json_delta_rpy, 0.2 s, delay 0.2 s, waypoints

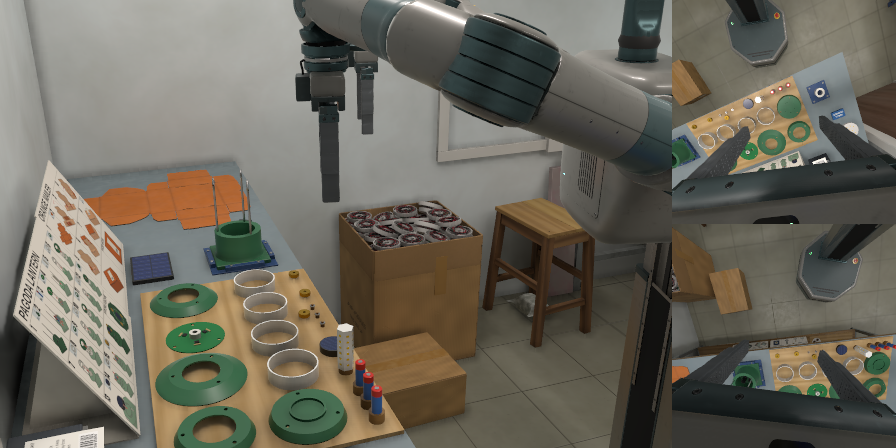R 489 -352 397, 0 0 -100, 0 100 0, 128. L 583 165 436, 0 0 -100, 0 100 0, 128. Base. Camera 604 1173 770, -3 -93 -38, -100 4 -2

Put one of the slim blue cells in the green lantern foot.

{"right": {"position": {"x": -2.1, "y": -1.9, "z": 2.0}, "rotation": {"roll": 0.0, "pitch": -0.1, "yaw": 0.0}}, "left": {"position": {"x": -2.1, "y": -1.9, "z": 2.0}, "rotation": {"roll": 0.0, "pitch": -0.1, "yaw": 0.0}}, "base": {"forward": 6.9, "left": 1.0, "turn_left": 0.9}}
